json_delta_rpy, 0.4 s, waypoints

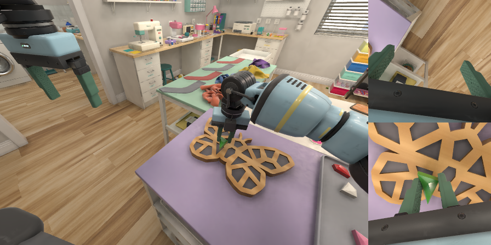R 598 -25 66, 0 -1 -100, 5 -100 1, 28. L 414 335 286, 0 0 -100, 0 100 0, 110. Base. Head 16 40. Camera 220 23 441, 73 21 -65, 27 -96 0

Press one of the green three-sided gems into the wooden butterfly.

{"right": {"position": {"x": 0.5, "y": -1.3, "z": -1.7}, "rotation": {"roll": 0.1, "pitch": 0.0, "yaw": 0.1}, "grip": 0.18}, "left": {"position": {"x": -0.1, "y": 0.1, "z": 0.0}}, "base": {"forward": -0.1, "left": -0.1, "turn_left": 0.0}}
